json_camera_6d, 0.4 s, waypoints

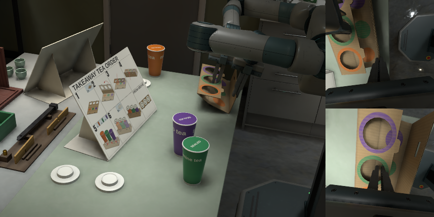R 243 -116 1934, -21 83 51, 96 26 -2, 8. L 319 -64 1816, -27 82 51, 95 31 1, 2. Base. Camera 1712, 5 -87 -50
{"right": {"position": [0.243, -0.116, 1.934], "rotation": [0.152, -0.486, 0.861, 0.965, 0.262, -0.023], "gripper": 0.008}, "left": {"position": [0.319, -0.064, 1.816], "rotation": [0.154, -0.486, 0.860, 0.950, 0.313, 0.007], "gripper": 0.002}, "base": [0.000, 0.000, 0.000]}

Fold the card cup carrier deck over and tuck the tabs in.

{"right": {"position": [0.260, -0.103, 1.937], "rotation": [0.150, -0.488, 0.860, 0.985, 0.149, -0.087], "gripper": 0.054}, "left": {"position": [0.317, -0.058, 1.820], "rotation": [0.151, -0.482, 0.863, 0.952, 0.307, 0.005], "gripper": 0.000}, "base": [0.000, 0.001, 0.000]}
